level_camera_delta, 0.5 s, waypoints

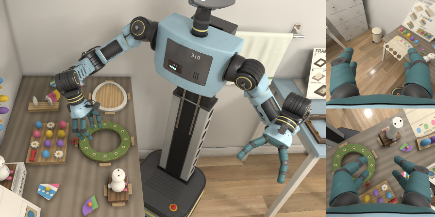R -169 896 784, 37 90 -23, -35 -10 -93, 56, tips 18 -36 131, 19 36 131, -19 36 131, -19 -36 131. L 380 708 535, -48 57 -67, -82 -1 57, 112, tips 19 66 131, 19 -66 131, -19 -66 131, -19 66 131. Base. Camera 1110, 8 69 72, 99 -12 0

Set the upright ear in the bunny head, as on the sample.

R350555651504443513501i500500500m500500500r500500500 L499500500500500500500 B500500500
